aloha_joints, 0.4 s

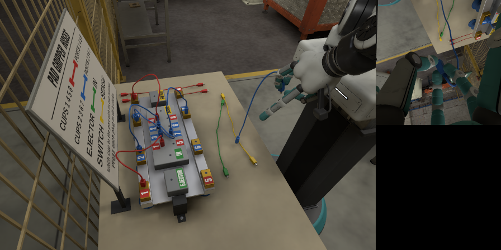R joints -46 1 136 -30 70 133, 329 107 303, 9 -58 -81, 32 -75 58, 16, tips 0 -14 147, 112 -36 130, 11 12 147, -11 12 147, -113 -36 129. Torso joints 806. Base. Camera 696 521 668, -16 -67 -73, -97 22 1
[-0.796, 0.024, 2.366, -0.526, 1.214, 2.317, 0.10, 0.000, -0.014, 0.147, 0.112, -0.036, 0.130, 0.011, 0.012, 0.147, -0.011, 0.012, 0.147, -0.113, -0.036, 0.129, 0.806, 0.000, 0.000, 0.000]

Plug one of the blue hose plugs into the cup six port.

[-0.750, 0.100, 2.399, -0.674, 1.220, 2.555, 0.12, 0.000, -0.014, 0.147, 0.113, -0.036, 0.129, -0.017, 0.008, 0.133, 0.017, 0.008, 0.134, -0.112, -0.036, 0.128, 0.806, 0.000, 0.000, 0.000]
